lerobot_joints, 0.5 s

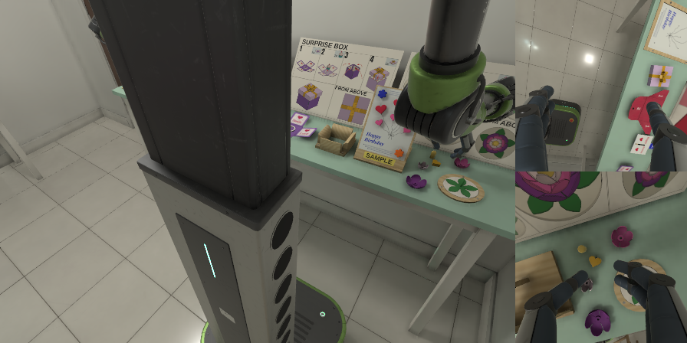R joints 19 8 72 42 -76 68, 551 -302 880, 25 -6 -97, -20 -98 1, 36, tips 0 -28 145, 12 26 147, -12 26 147. L joints 81 14 88 41 -81 109, 244 726 1025, 8 12 -99, 98 18 10, 126, tips 0 75 145, 12 -74 147, -12 -74 147. Torso joints 815. Base. Camera -352 -270 1446, 59 47 -65, 58 -81 -7
{"right_j1.pos": 19.0, "right_j2.pos": 8.5, "right_j3.pos": 71.8, "right_j4.pos": 42.5, "right_j5.pos": -76.3, "right_j6.pos": 67.7, "right_grip.pos": 29, "right_thumb_x.pos": 0.0, "right_thumb_y.pos": -27.5, "right_thumb_z.pos": 145.5, "right_index_x.pos": 11.5, "right_index_y.pos": 26.1, "right_index_z.pos": 146.8, "right_middle_x.pos": -11.5, "right_middle_y.pos": 26.1, "right_middle_z.pos": 146.8, "left_j1.pos": 80.7, "left_j2.pos": 14.2, "left_j3.pos": 88.3, "left_j4.pos": 41.1, "left_j5.pos": -80.9, "left_j6.pos": 108.9, "left_grip.pos": 100, "left_thumb_x.pos": 0.0, "left_thumb_y.pos": 75.2, "left_thumb_z.pos": 145.4, "left_index_x.pos": 11.5, "left_index_y.pos": -74.1, "left_index_z.pos": 146.5, "left_middle_x.pos": -11.5, "left_middle_y.pos": -74.1, "left_middle_z.pos": 146.5, "t1.pos": 815.1, "forward.pos": 0.0, "left.pos": 0.0, "turn_left.pos": 0.0}

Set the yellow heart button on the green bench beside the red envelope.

{"right_j1.pos": 15.6, "right_j2.pos": 19.9, "right_j3.pos": 50.8, "right_j4.pos": 40.4, "right_j5.pos": -69.3, "right_j6.pos": 83.6, "right_grip.pos": 29, "right_thumb_x.pos": 0.0, "right_thumb_y.pos": -28.0, "right_thumb_z.pos": 146.1, "right_index_x.pos": 11.5, "right_index_y.pos": 26.9, "right_index_z.pos": 146.7, "right_middle_x.pos": -11.5, "right_middle_y.pos": 26.9, "right_middle_z.pos": 146.7, "left_j1.pos": 80.8, "left_j2.pos": 14.2, "left_j3.pos": 88.3, "left_j4.pos": 41.1, "left_j5.pos": -81.0, "left_j6.pos": 108.8, "left_grip.pos": 100, "left_thumb_x.pos": 0.0, "left_thumb_y.pos": 75.2, "left_thumb_z.pos": 145.4, "left_index_x.pos": 11.5, "left_index_y.pos": -74.1, "left_index_z.pos": 146.5, "left_middle_x.pos": -11.5, "left_middle_y.pos": -74.1, "left_middle_z.pos": 146.5, "t1.pos": 815.1, "forward.pos": 0.0, "left.pos": 0.0, "turn_left.pos": 0.0}
